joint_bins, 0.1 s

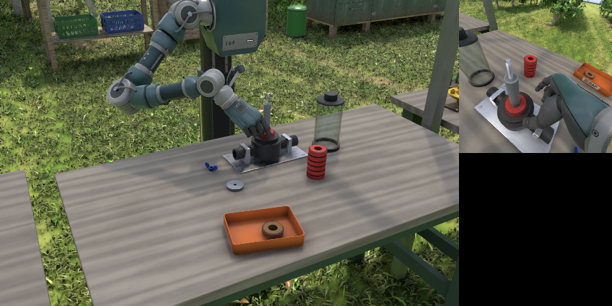R joints 15 46 -31 129 -129 62 -140, 414 -45 107, -15 46 -88, 94 33 1, 46, tips 15 5 125, 15 88 126, 7 44 72, -10 41 64, -22 39 57. Torso joints 674. Base. Camera 1605 -613 738, -82 32 -47, 37 93 -1

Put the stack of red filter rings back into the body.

133 122 128 121 128 127 130 121 128 128 128 128 128 128 128 128 128 128 128 128 128 128 129 128 128 128 128
